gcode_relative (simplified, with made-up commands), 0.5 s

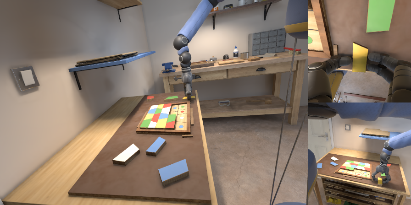R 419 -594 28, 0 1 -100, -26 -97 0, 41, tips 0 -33 159, 15 31 160, -15 31 161. Base. Camera 718 419 388, -6 -94 -32, -98 11 -16

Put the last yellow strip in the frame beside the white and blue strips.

G91 G1 X0.0 Y0.0 Z0.0 A0.0 B0.0 C0.0 S17.1
M100 (thumb) 0.0 5.6 -1.9
M100 (index) 0.0 -7.1 -1.5
M100 (middle) 0.0 -7.3 -1.7
